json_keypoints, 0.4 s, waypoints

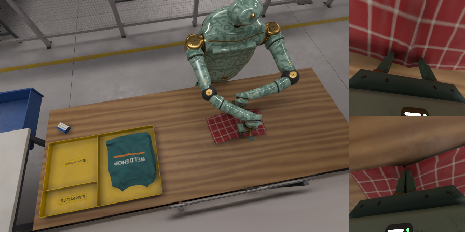R 580 -1 39, 0 1 -100, -1 -100 -1, 2. L 421 -7 14, 0 0 -100, -1 -100 0, 64. Base. Camera 882 -489 1137, -42 5 -91, 18 98 -3
{"right": {"points": [579.8, -2.8, 158.7, 580.1, 10.0, 38.8, 580.0, -12.3, 38.5]}, "left": {"points": [421.1, -7.0, 133.7, 420.4, -49.3, 13.8, 420.9, 35.1, 13.7]}, "base": [0.0, 0.0, 0.000]}

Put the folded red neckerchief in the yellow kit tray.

{"right": {"points": [580.1, -2.9, 158.6, 580.4, 11.5, 38.8, 580.2, -14.0, 38.4]}, "left": {"points": [421.2, -6.5, 131.2, 420.3, -42.9, 11.3, 420.2, 29.3, 11.1]}, "base": [-0.1, -0.1, 0.000]}
